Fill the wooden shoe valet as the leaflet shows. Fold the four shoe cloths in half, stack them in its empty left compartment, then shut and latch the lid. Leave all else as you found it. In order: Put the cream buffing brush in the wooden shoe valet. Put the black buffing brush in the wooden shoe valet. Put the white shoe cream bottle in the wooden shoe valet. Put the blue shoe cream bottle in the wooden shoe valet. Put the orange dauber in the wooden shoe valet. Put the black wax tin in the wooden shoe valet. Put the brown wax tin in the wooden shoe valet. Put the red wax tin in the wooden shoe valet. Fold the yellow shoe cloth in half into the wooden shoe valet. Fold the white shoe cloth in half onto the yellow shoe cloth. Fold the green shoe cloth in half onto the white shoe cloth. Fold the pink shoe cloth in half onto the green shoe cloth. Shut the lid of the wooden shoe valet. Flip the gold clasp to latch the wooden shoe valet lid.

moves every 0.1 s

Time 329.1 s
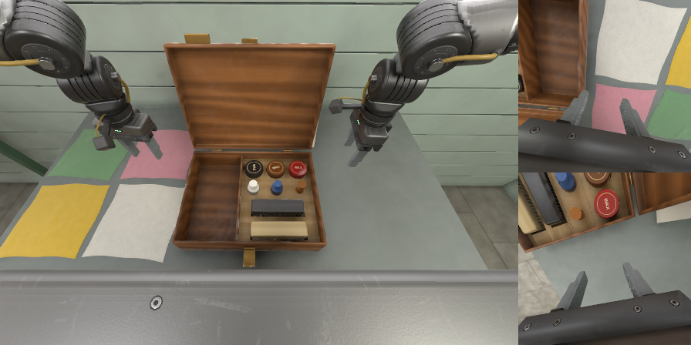C557 R563607335500600500508500600062e616516311 L423606334500600500401500516055e375513305 E500557

R512494496 L501499501500511500500e501496499
R507497498 L501500500500506500500
hold
L500500500
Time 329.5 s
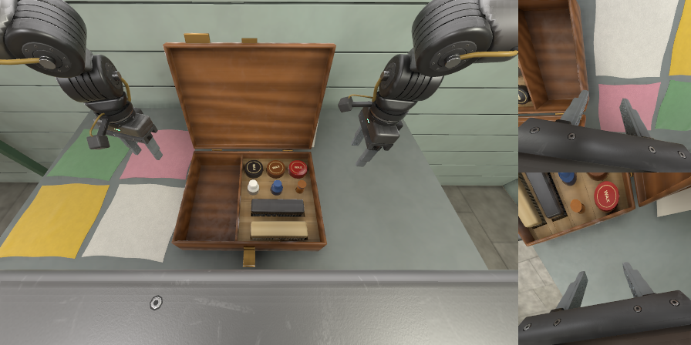C557 R566605334499600500509501600062e618516309 L424605334499600500404500527055e376512305 E500557

hold
hold
B497500500
B488500500
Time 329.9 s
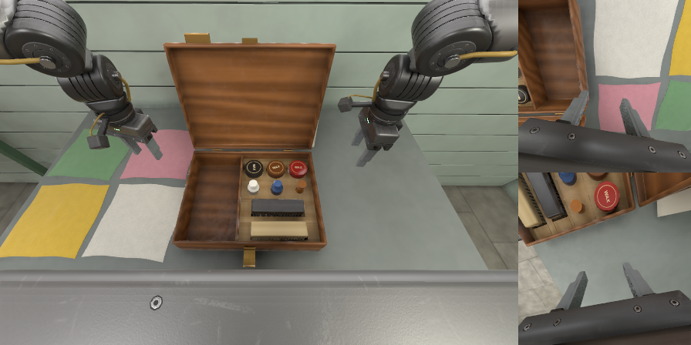C557 R566605333500600499509501600062e618516308 L424606334500600500404500527055e376512304 E500557

B475500500
B462500500
B450500500
L500497495 B443500500
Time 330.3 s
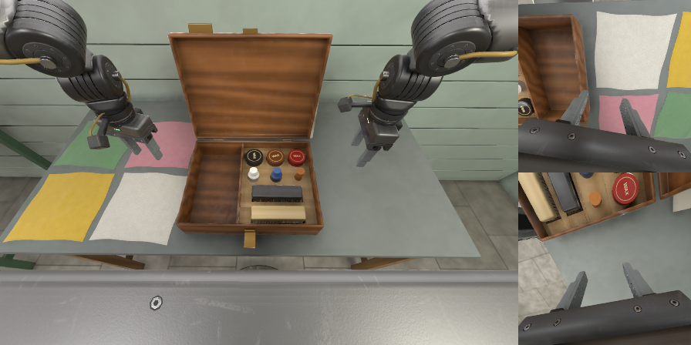C557 R566606333500600499509501600062e618516308 L424606334500600499404500527055e376512304 E500557

B440500500
B439500500
B440500500
B446500500
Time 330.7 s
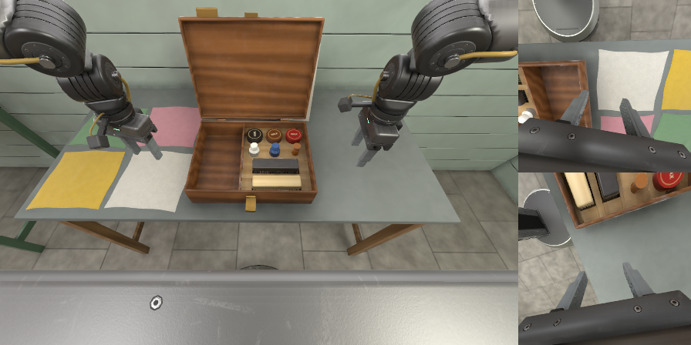C557 R566605333500600499509501600062e618516305 L424605334500600500404500527055e376512302 E500557

B454500500
B465500500
B477500500
B490500500
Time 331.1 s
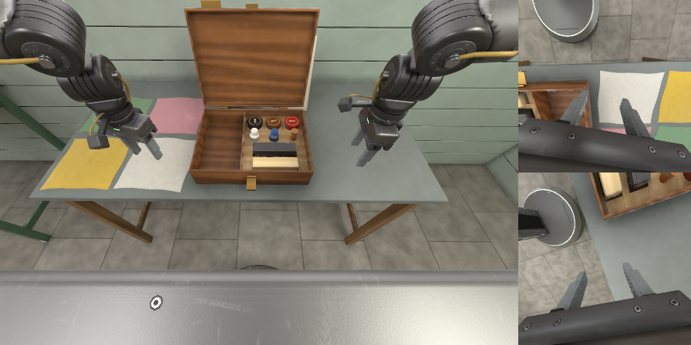C556 R566605334500600500509500600062e618516310 L424605335500600500404499527055e376512306 E500557

B499500504
B501500512
B500500522
R498499499 B500500531
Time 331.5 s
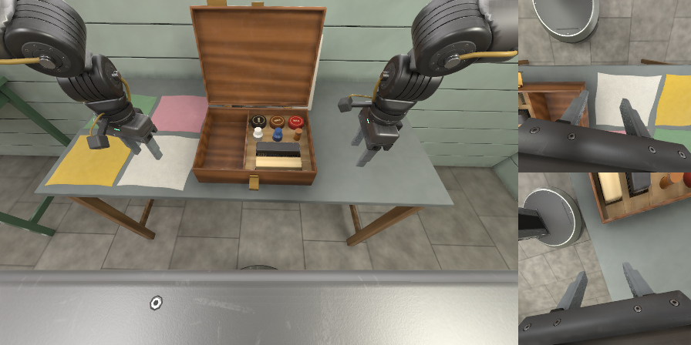C557 R566606333499600499509501600062e617516309 L424605334499600500404500527055e375512303 E500557

L498499497 B500500539
B500500547
R499500501 B500500554
B501500561
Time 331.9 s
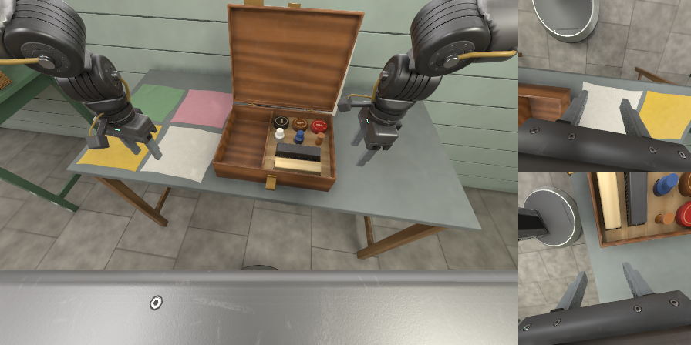C557 R566605334500600499509501600062e618516309 L424605334499600500404500527055e376512305 E500557

L499500499 B500500566
L498500499500499499500 B500500569
B500500575
B500500579
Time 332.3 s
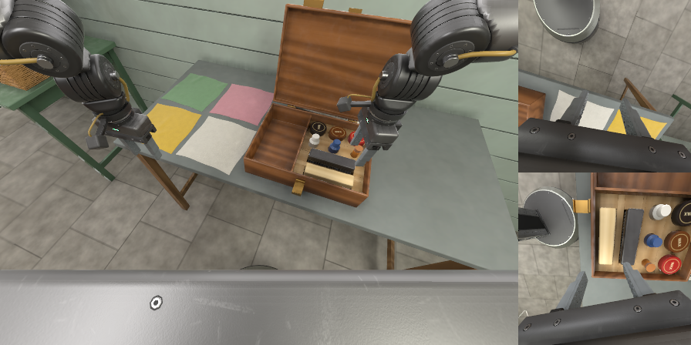C557 R566605334500600499509501600062e615516312 L423605334500600500403500526055e373513301 E500557

L500500499 B500500581
R499500500 B500500581
B500500581
B500500581
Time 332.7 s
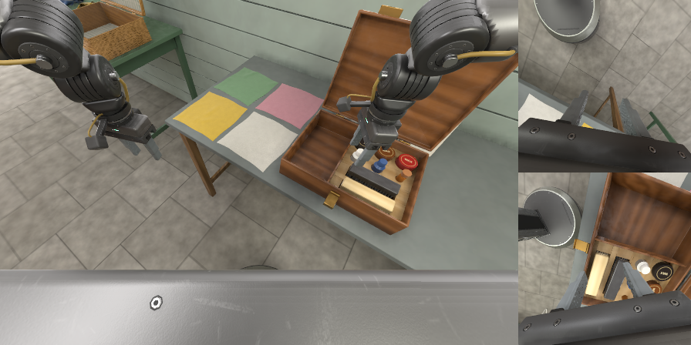C557 R566605334500600499509501600062e618516309 L423605334500600500403500526055e375513304 E500557

B500500580
B500500576
B500500572
B500500567
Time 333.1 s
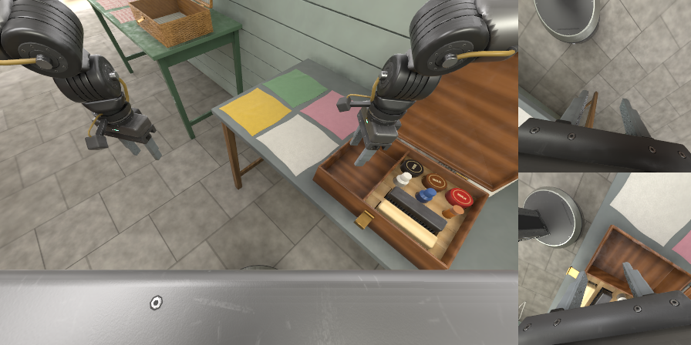C557 R566605334500600499509501600062e618516309 L423605334500600500403501526055e375513304 E500557

B500500563
R501500499 B500500556
B500500548
L501500501 B500500542
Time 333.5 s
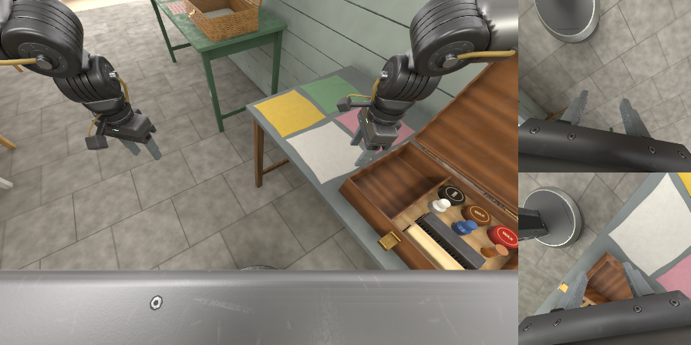C557 R566605334500600499509501600062e618516309 L423605334500600500403501526055e375513304 E500557

B500500534
R501500500 B500500525
L501499500 B500500516
R502500499 L502499500 B500500508
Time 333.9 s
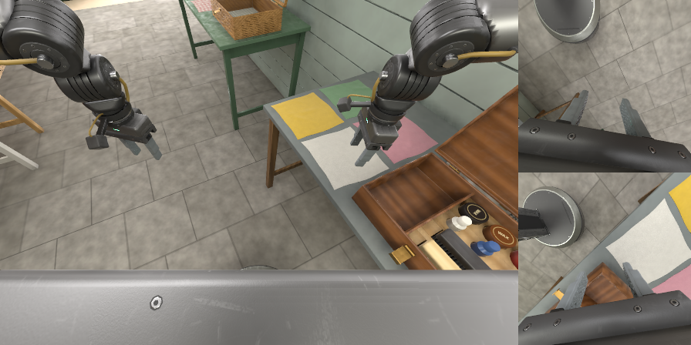C557 R566605334500600499509501600062e618516309 L424605334500600500403501526055e375513304 E500557

hold
L501500500500501501500
hold
L500500500500500500500
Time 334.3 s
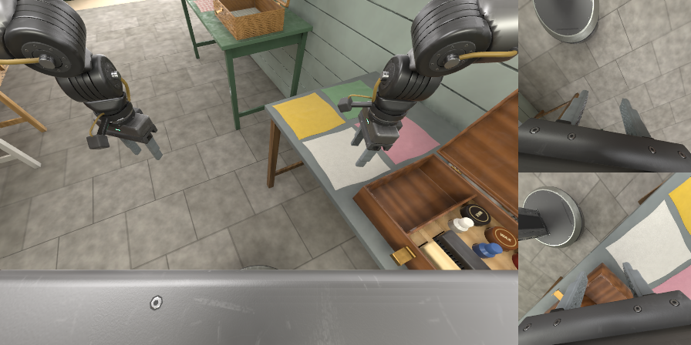C557 R566605333500600499509501600062e618516309 L424605334500600500404500527055e376512305 E500557

hold
hold
B501500500
B506500500
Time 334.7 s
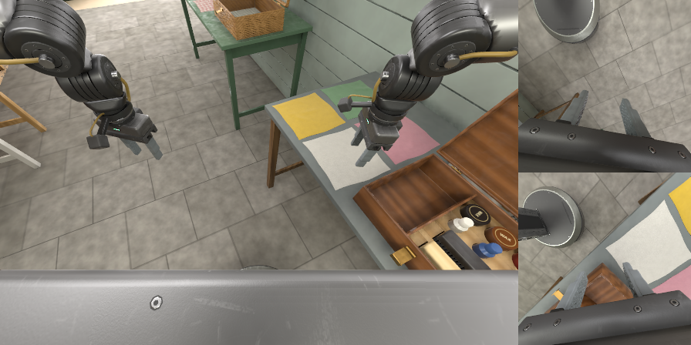C557 R566605333500600499509501600062e618516309 L424605334500600500404500526055e376512305 E500557

B513500500
B521500500
B528500501
B536500501
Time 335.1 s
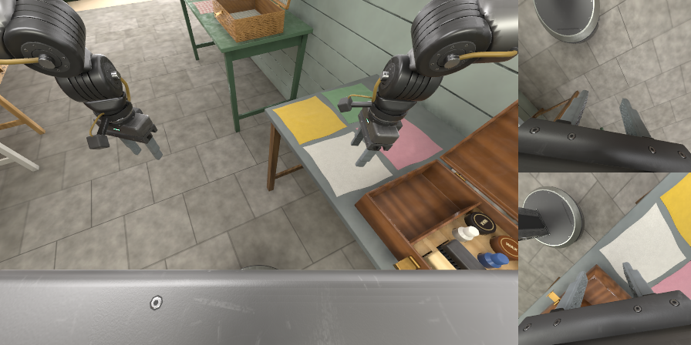C556 R566605334500600500509500600062e618516309 L424605335500600500404500526055e376513305 E500557

B541500501
B548500500
B553500500
B558500501
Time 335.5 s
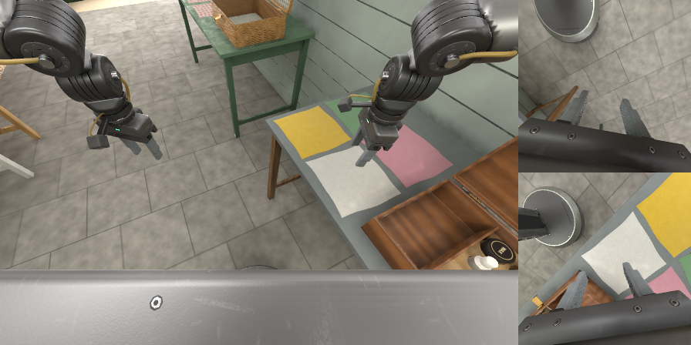C556 R566605334500600500509500600062e618516312 L424605335500600500404500526055e376513309 E500557

B562500501
B566500501
B568500501
B570500501
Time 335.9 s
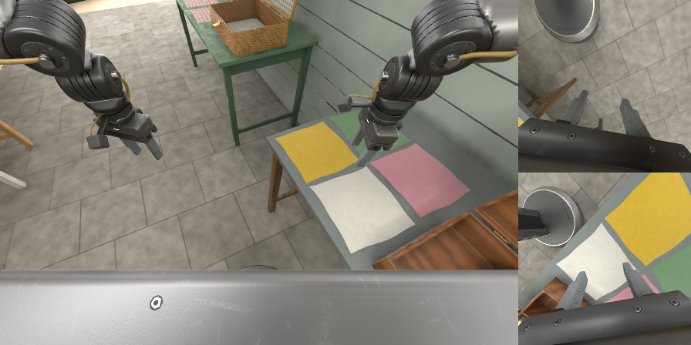C557 R566605333500600499509501600062e618516309 L424605334500600500404500526055e376512305 E500557

B572500501
B571500501
B571500501
B568500500
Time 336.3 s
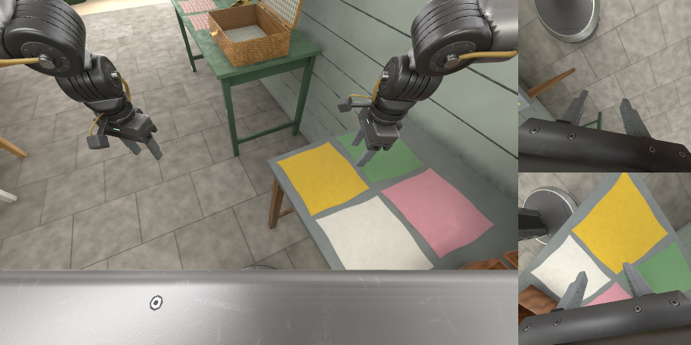C557 R566605333500600499509501600062e618516312 L424605334500600500404500526055e376512308 E500557

B566500500
B563500501
B560500501
B555500501
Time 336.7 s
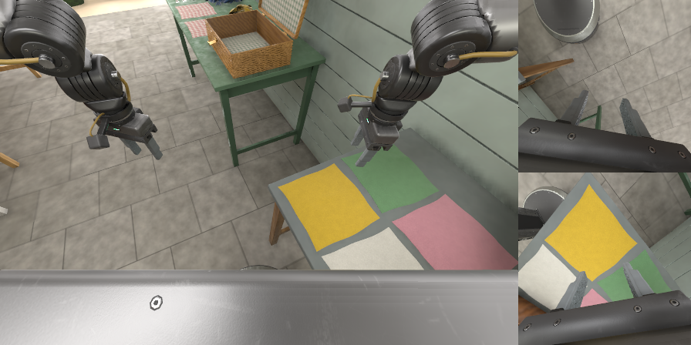C557 R566605333500600499509501600062e618516309 L424605334500600500404500526055e376512305 E500557

B549500501
B542500500
B536500500
B528500500
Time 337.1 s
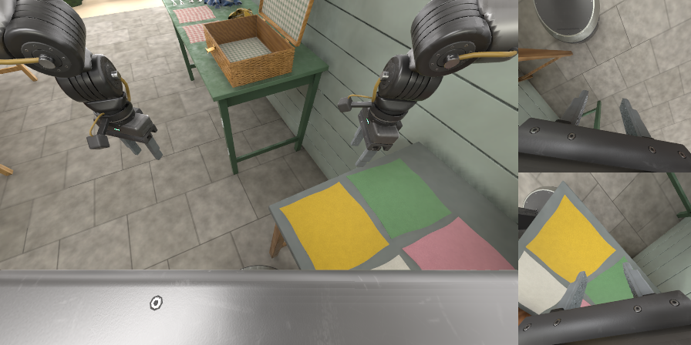C557 R566605333500600499509501600062e618516308 L424605334500600500404500526055e376512304 E500557

B521500500
B514500500
B507500500
B501500495
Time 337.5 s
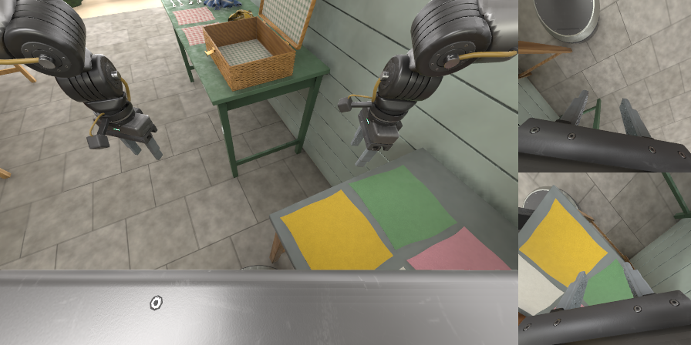C557 R566606333500600499509501600062e618516308 L424606334500600499404500526055e376512304 E500557

B500500485
B500500473
R502501500 L502500501 B500500461
R503501501 B499500451
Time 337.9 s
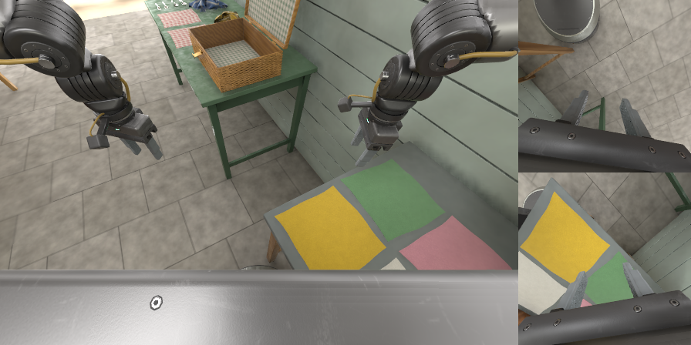C557 R566605334500600499509501600062e620516307 L424605334500600500404500526055e377513307 E500557

B500500441
B500500434
L501499499 B500500429
R500500499 B500500425
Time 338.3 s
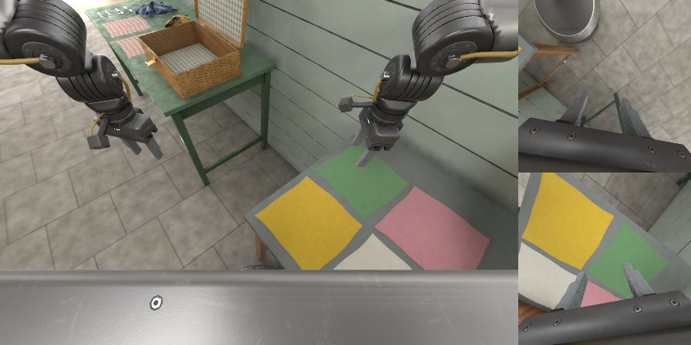C557 R567605333500600499509501600062e619516308 L424605334500600500404500526055e376513305 E500557

B500500424
B500500422
L501499500 B500500427
B500500430
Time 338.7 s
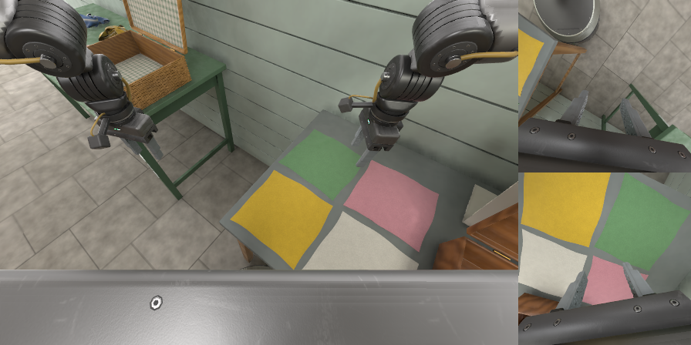C557 R567605333500600499509501600062e619516308 L424605335500600500404500526055e376512305 E500557

B500500437
B500500445
B500500454
L498500499 B500500465
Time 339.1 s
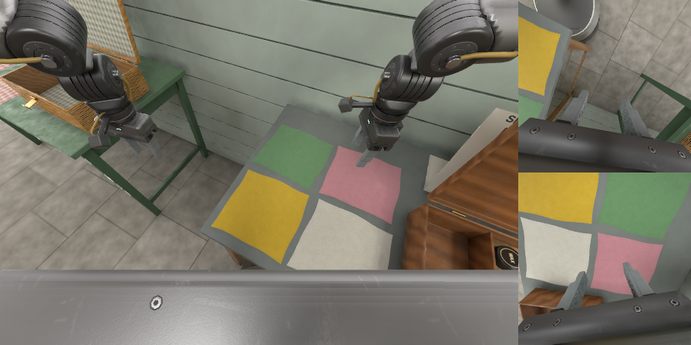C557 R566605333499600499509501600062e620516306 L424605335500600500404500526055e377512307 E500557

R499500500 B500500477
B500500488
R498499501 L498501499
hold
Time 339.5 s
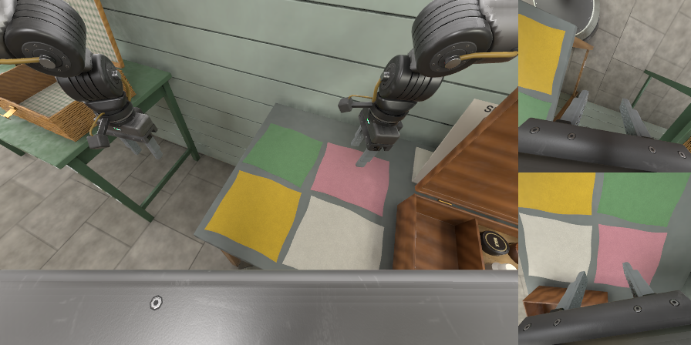C557 R566605333499600499509501600062e618516309 L424605334500600500404500526055e376512305 E500557

hold
hold
L501499500
hold
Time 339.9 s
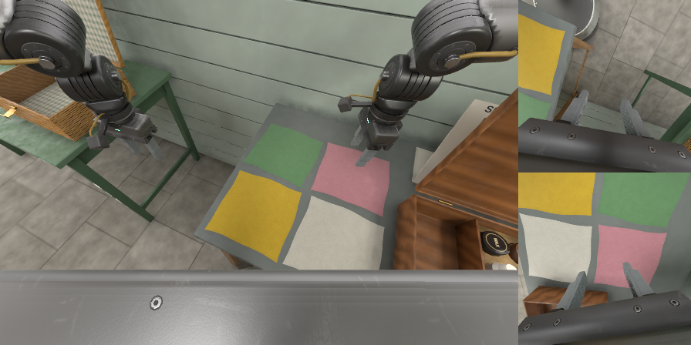C557 R566605334500600499509501600062e618516309 L424605334500600500404500526055e375513305 E500557

hold
hold
R500501500 L500501500
R500506500e500507500 L500506500e500507500
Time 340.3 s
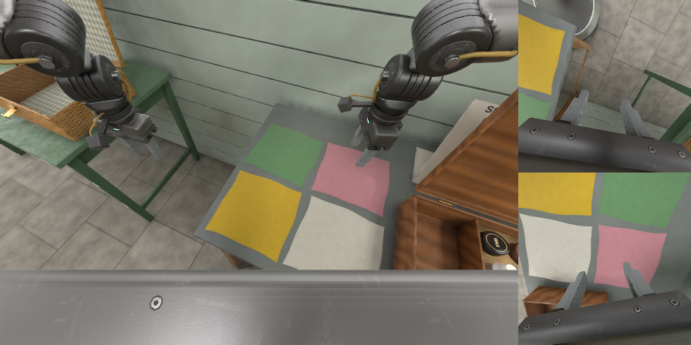C557 R566605334500600499509501600062e618516309 L424605334500600500404500526055e376513305 E500557

R500515500e500515500 L500515500e500515500
R500522500e500522500 L500522500e500522500
R500524500e500523500 L500524500e500524500
R500523500e500523500 L500523500e500523500
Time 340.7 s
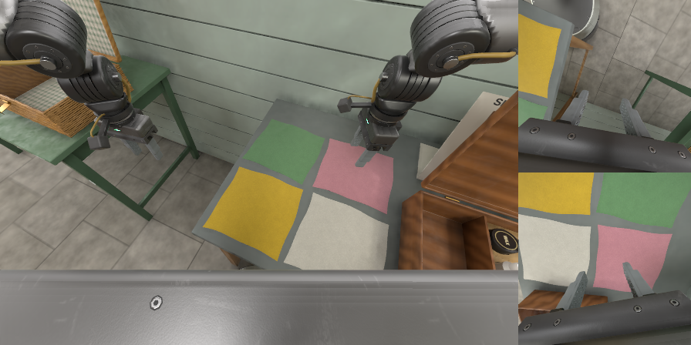C557 R566606333500600499509501600062e618516309 L424606334500600500404500526055e376513305 E500557

R500517500e500518499 L500517500e500518499
hold
hold
hold
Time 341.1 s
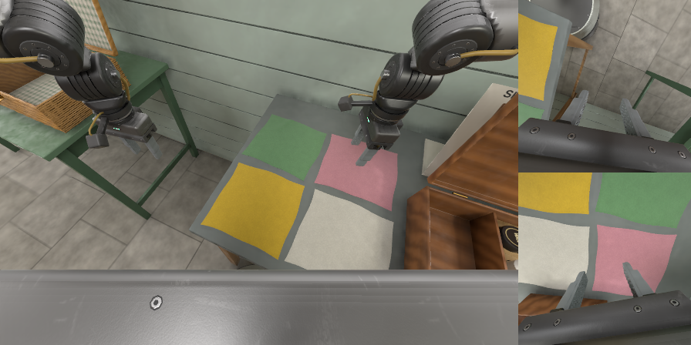C557 R566605334500600499509501600062e618515308 L424605334500600500404500526055e376512305 E500557

L500501499
hold
hold
R496502497500501500497 L504501499500504500500
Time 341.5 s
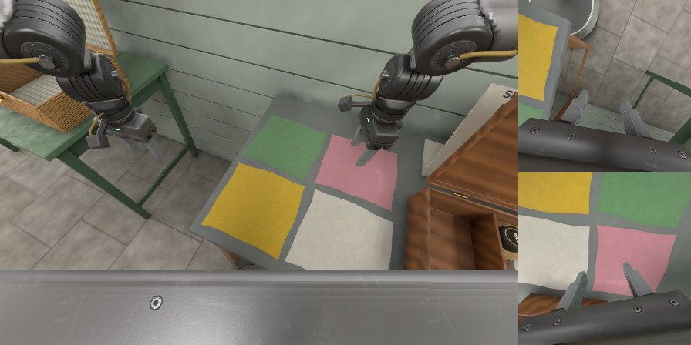C557 R566605334500600499509501600062e618516309 L424605334500600500404500526055e376512305 E500557

R490503493500502500496 L508502498500508500500
R484505489500503500500 L514504497500514500500
R480507487500504500500 L518506497500518500497
R478508485500504500500 L520507497500520500500
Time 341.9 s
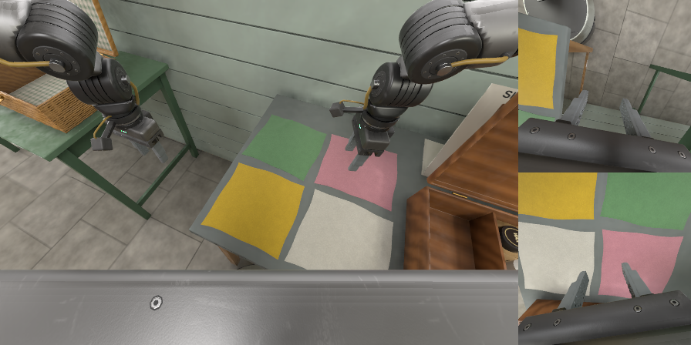C557 R562607331500600500513501599058e615516312 L428606334500600500408500540055e379513308 E500557

R478507485500505500497 L520506496500519500500
R477507485500505500500 L520505496500519500500
R477507485500504500500 L519506496500520499500
R476508485500504500500 L520506496500520499500e516499510
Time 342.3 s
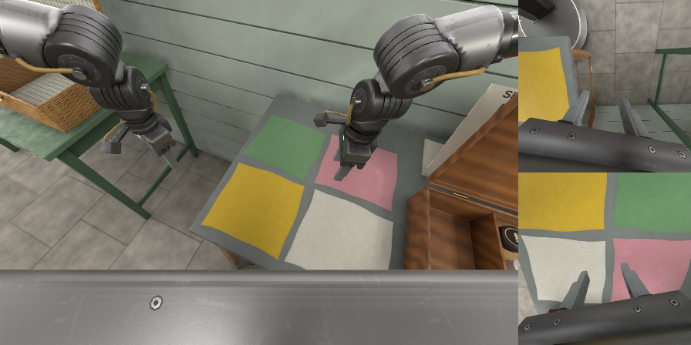C557 R551610324500600500520500598055e607517317 L437609332500600500425500566052e385513313 E500557

R477508485500505500496 L520506496500520500497
R478507485500505500500 L520505496500520500500
R478507485500504501500e475500510 L520506496500520500500
R477507485500504501500 L519506496500519500500
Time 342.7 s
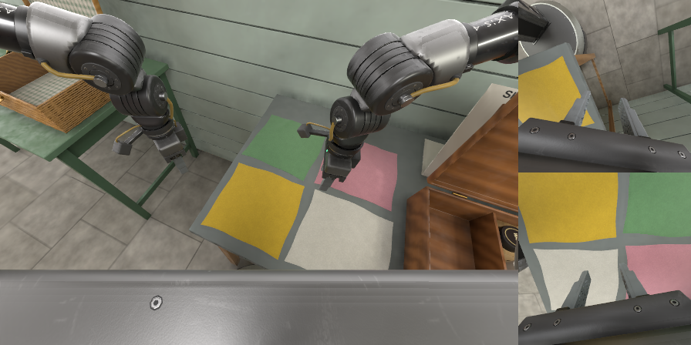C557 R542613318500600500526500596051e597518322 L445612330500600500447500585049e393513317 E500557

R477507485500505500497 L519506496500519500500
R477508485499505500500 L520506497500519499500
R477508485500504500500 L520506497500520499500
R478507486500504500500 L520506496500520500500
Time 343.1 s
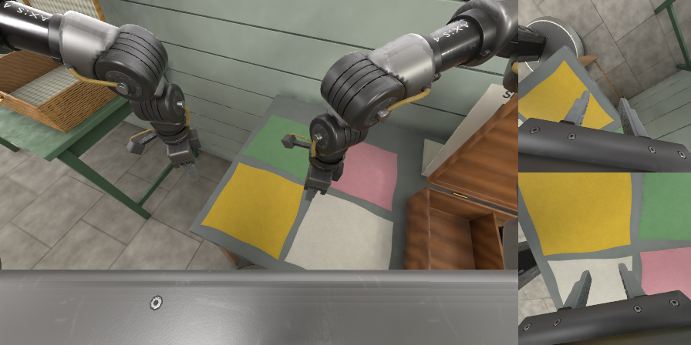C557 R532617312500600500533500594048e585520326 L453614329500600500473500596049e400515321 E500557

R478507485500504500497 L520505496500520500497
R478510486500505500500 L520505496500519500500e521501508
R480512487500505500500 L519506496500519500500e521500507
R484514491 L519506496500520500500
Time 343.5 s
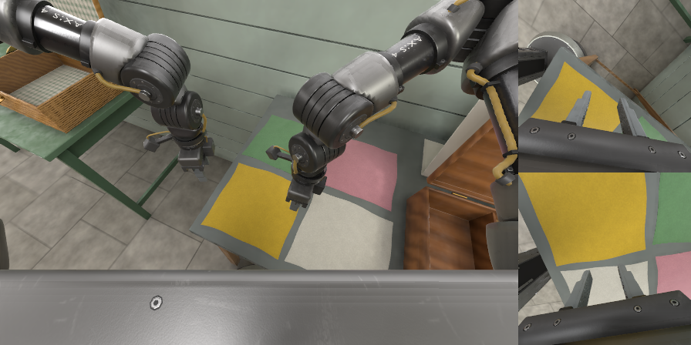C557 R523621306501600500539500592045e572523329 L461617327500600500501500600046e409515325 E500557

R489514495500502501500 L519506496500520500500
R493514497 L519507497500519499500
R496515498 L518508497500519499500
R498515499 L516511497500517500497
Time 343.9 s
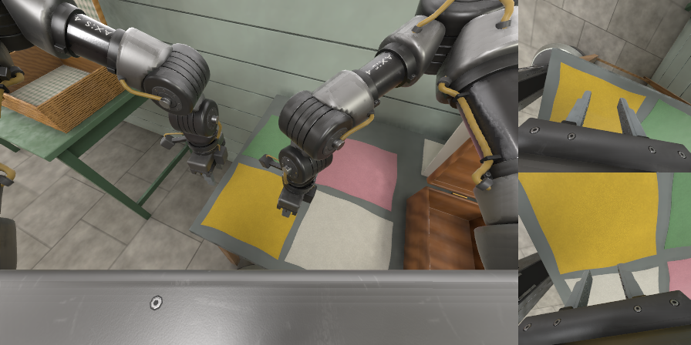C557 R520627304500600500541500591045e566529331 L469620326500600500528500596046e417518327 E500557

R498515501 L514515497500514500500
R498515501 L511521497500508500500
R499516501 L508526497
R499516500 L505529498
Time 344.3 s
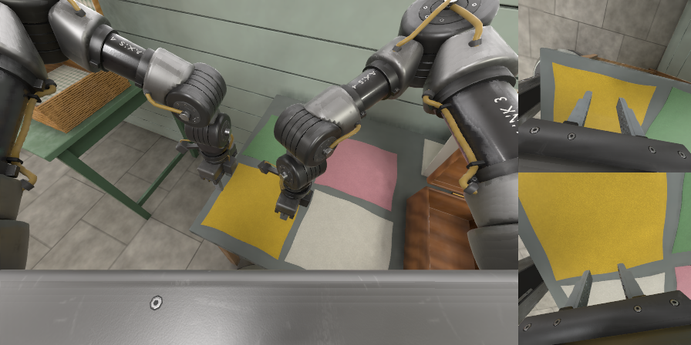C557 R519633305500600500541500591045e565535332 L474628325500600500541500591043e423524330 E500557

R498515501 L503528499e509521506
R498512500 L502523499
R499508500 L502517499
R500504499 L501509499
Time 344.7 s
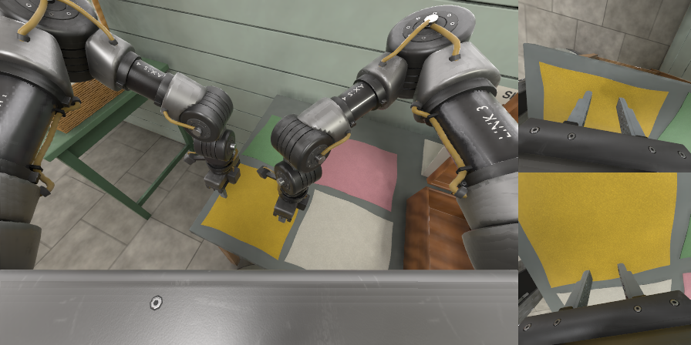C557 R519638305500600500541500591045e564540333 L475638324500600500541500591043e426532332 E500557

hold
R500500500
hold
hold
R500502500 L501502500
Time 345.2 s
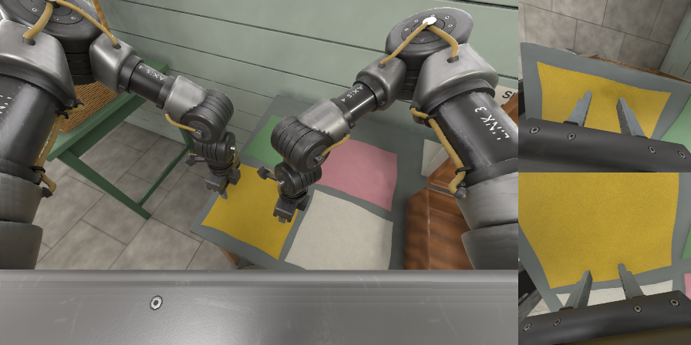C557 R519639305500600500541500591045e564541333 L475639324500600500540500591043e426533332 E500557

R500505500 L501505500
R500509500 L501509501
R500512500e496507500 L500512501
R500512500e496507500 L500512500
